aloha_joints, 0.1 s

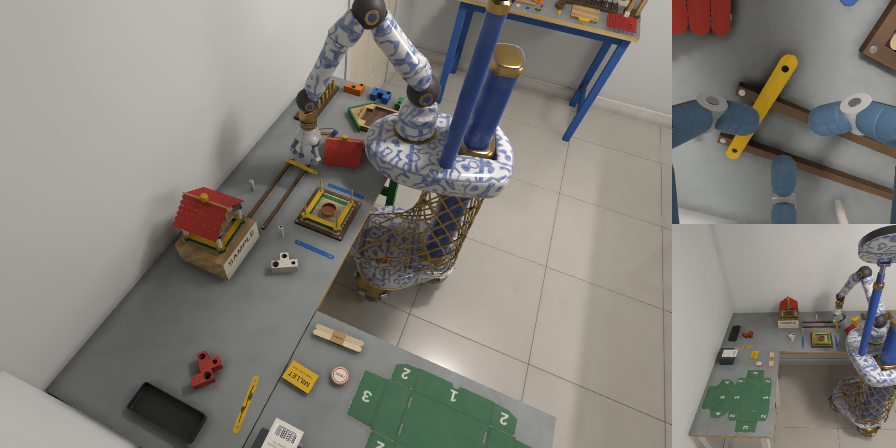R joints -15 32 6 121 -6 27 -46, 423 138 89, -1 1 -100, 32 95 1, 36, tips 0 -26 133, 22 13 133, -23 13 132. Torso joints 584. Base. Camera 141 1228 1183, 9 -59 -80, -98 -19 3
[-0.268, 0.557, 0.106, 2.113, -0.103, 0.478, -0.800, 0.25, 0.000, -0.026, 0.133, 0.022, 0.013, 0.133, -0.023, 0.013, 0.132, 0.584, 0.000, 0.000, 0.000]

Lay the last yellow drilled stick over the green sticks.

[-0.270, 0.618, 0.096, 2.113, -0.113, 0.416, -0.792, 0.25, 0.000, -0.026, 0.133, 0.022, 0.013, 0.133, -0.022, 0.013, 0.133, 0.584, 0.000, 0.000, 0.000]
